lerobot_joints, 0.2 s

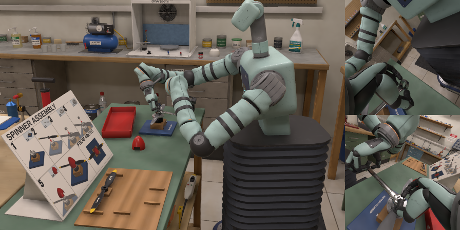R joints 66 35 -34 83 132 -109 12, 495 -64 86, -40 6 -92, 14 99 1, 1, tips 17 30 88, 16 49 90, 5 38 53. L joints 56 26 -35 116 122 -116 6, 359 -6 74, 0 0 -100, 42 91 0, 18, tips 14 -18 91, 14 -60 92, 5 -37 62. Torso joints 200. Base. Camera 415 1499 683, 1 -93 -36, -100 -1 -1
{"right_j1.pos": 65.9, "right_j2.pos": 34.9, "right_j3.pos": -33.9, "right_j4.pos": 82.6, "right_j5.pos": 132.3, "right_j6.pos": -108.6, "right_j7.pos": 11.6, "right_grip.pos": 1, "right_thumb_x.pos": 16.6, "right_thumb_y.pos": 29.7, "right_thumb_z.pos": 87.6, "right_index_x.pos": 15.8, "right_index_y.pos": 49.2, "right_index_z.pos": 89.6, "right_middle_x.pos": 5.3, "right_middle_y.pos": 37.6, "right_middle_z.pos": 53.3, "left_j1.pos": 56.2, "left_j2.pos": 25.9, "left_j3.pos": -35.0, "left_j4.pos": 115.8, "left_j5.pos": 121.8, "left_j6.pos": -116.0, "left_j7.pos": 6.0, "left_grip.pos": 23, "left_thumb_x.pos": 13.9, "left_thumb_y.pos": -17.9, "left_thumb_z.pos": 90.8, "left_index_x.pos": 14.0, "left_index_y.pos": -60.4, "left_index_z.pos": 91.9, "left_middle_x.pos": 5.2, "left_middle_y.pos": -36.9, "left_middle_z.pos": 61.9, "t1.pos": 199.6, "forward.pos": 0.0, "left.pos": 0.0, "turn_left.pos": 0.0}

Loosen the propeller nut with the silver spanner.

{"right_j1.pos": 66.0, "right_j2.pos": 34.2, "right_j3.pos": -34.5, "right_j4.pos": 81.2, "right_j5.pos": 132.8, "right_j6.pos": -109.8, "right_j7.pos": 10.1, "right_grip.pos": 0, "right_thumb_x.pos": 15.6, "right_thumb_y.pos": 33.9, "right_thumb_z.pos": 87.6, "right_index_x.pos": 16.1, "right_index_y.pos": 45.7, "right_index_z.pos": 89.2, "right_middle_x.pos": 5.4, "right_middle_y.pos": 37.6, "right_middle_z.pos": 53.2, "left_j1.pos": 55.6, "left_j2.pos": 24.1, "left_j3.pos": -34.9, "left_j4.pos": 116.7, "left_j5.pos": 118.7, "left_j6.pos": -115.5, "left_j7.pos": 9.3, "left_grip.pos": 23, "left_thumb_x.pos": 14.5, "left_thumb_y.pos": -17.7, "left_thumb_z.pos": 90.5, "left_index_x.pos": 14.8, "left_index_y.pos": -60.8, "left_index_z.pos": 91.9, "left_middle_x.pos": 5.2, "left_middle_y.pos": -37.0, "left_middle_z.pos": 62.2, "t1.pos": 198.8, "forward.pos": 0.1, "left.pos": 0.0, "turn_left.pos": 0.0}
